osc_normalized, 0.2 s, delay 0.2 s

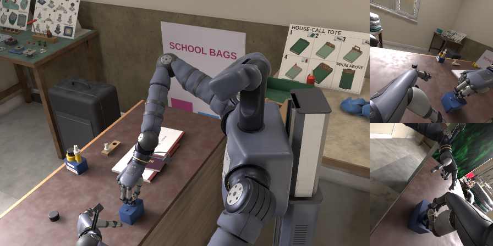R 456 -66 71, 11 3 -99, 53 84 8, 15, tips 16 33 124, 24 62 126, 6 62 125, -10 43 56, -22 41 51. L 524 68 114, -37 -73 -57, -89 45 0, 96, tips 15 12 123, 23 -106 124, 6 -106 125, -10 -40 66, -21 -39 59. Base. Camera 168 968 1078, 6 -83 -55, -100 -4 -5

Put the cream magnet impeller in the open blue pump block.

[0.001, 0.000, 0.010, 0.000, 0.001, 0.009, -0.05, -0.003, -0.095, -0.003, -0.001, 0.086, -0.003, 0.000, 0.086, 0.000, 0.001, -0.012, 0.028, -0.003, -0.007, 0.016, 0.000, 0.000, 0.000, 0.000, 0.000, 0.000, -1.00, 0.000, 0.000, 0.000, 0.000, 0.000, 0.000, 0.000, 0.000, 0.000, 0.000, 0.000, 0.000, 0.000, 0.000, 0.000, 0.000, 0.000, 0.000]
